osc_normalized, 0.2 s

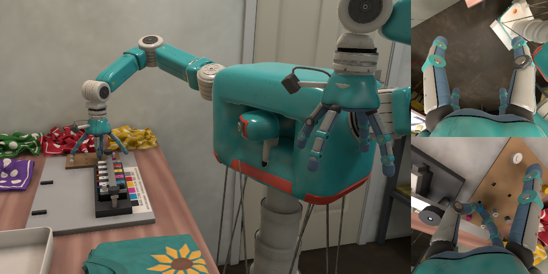R 351 -506 56, 1 1 -100, -56 -83 -1, 6, tips 0 -10 122, 89 0 115, 0 10 122, -87 0 115. L 316 333 301, 1 1 -100, 0 -100 -1, 126, tips 0 73 123, 73 0 123, 0 -73 123, -73 0 123. Base. Camera 817 598 488, -62 -73 -30, -77 64 3

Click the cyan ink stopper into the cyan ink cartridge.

[0.003, 0.030, 0.231, 0.000, 0.000, 0.000, 1.00, 0.000, 0.000, 0.000, -0.020, 0.000, 0.012, 0.000, 0.000, 0.000, 0.020, 0.000, 0.015, 0.000, 0.000, 0.000, 0.000, 0.000, 0.000, -1.00, 0.000, 0.000, 0.000, 0.000, 0.000, 0.000, 0.000, 0.000, 0.000, 0.000, 0.000, 0.000, 0.000, 0.000, 0.000]
